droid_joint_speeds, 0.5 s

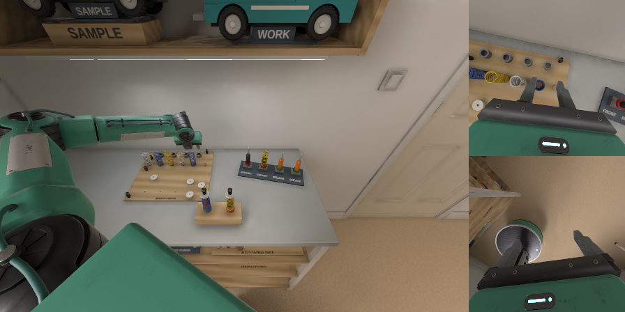R joints 11 78 -16 125 -102 93 -142, 413 -428 145, 0 0 -100, 0 -100 0, 110. L joints 91 77 -107 102 58 -60 -111, 598 556 132, 42 26 -87, 53 -85 0, 42. Torso joints 663. Base. Head 31 41. Camera 126 44 662, 64 38 -66, 51 -86 0

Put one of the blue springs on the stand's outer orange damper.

[0.00, 0.00, 0.00, 0.00, 0.00, 0.00, 0.00, 0.00, -0.05, 0.02, -0.01, -0.04, -0.02, 0.07, -0.02, 0.62, 0.000, 0.000, 0.000, 0.000, 0.00, 0.00]
